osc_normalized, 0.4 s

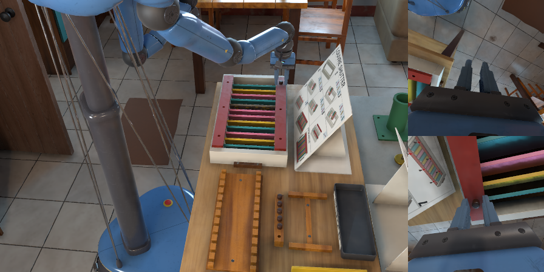R 609 18 83, 0 0 -100, -87 49 0, 28. L 351 331 147, 6 3 -100, 24 97 4, 20. Base. Camera -171 -1277 1118, 24 71 -66, 93 -36 -6

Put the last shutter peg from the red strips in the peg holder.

[0.000, 0.001, 0.009, -0.001, 0.005, 0.004, 1.00, 0.000, 0.000, 0.000, 0.000, 0.000, 0.000, 0.58, 0.000, 0.000, 0.000]
